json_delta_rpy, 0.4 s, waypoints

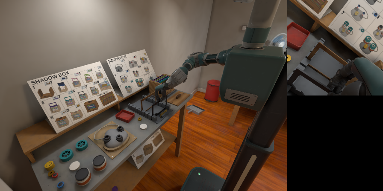R 449 39 963, 5 0 -100, 100 -4 5, 0, tips 15 38 124, 24 52 125, 7 52 125, -10 40 60, -21 39 54. Base. Camera 24 702 1447, 56 -66 -50, -77 -63 -4

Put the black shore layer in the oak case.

{"arm": {"position": {"x": -0.2, "y": 0.7, "z": 33.9}, "thumb": {"thumb_x": 1.1, "thumb_y": 12.4, "thumb_z": -4.3}, "index": {"index_x": -1.4, "index_y": -5.4, "index_z": -2.1}, "middle": {"middle_x": -0.9, "middle_y": -6.5, "middle_z": -3.1}, "ring": {"ring_x": 0.0, "ring_y": 1.0, "ring_z": -2.5}, "little": {"little_x": -0.1, "little_y": 1.0, "little_z": -2.4}}}
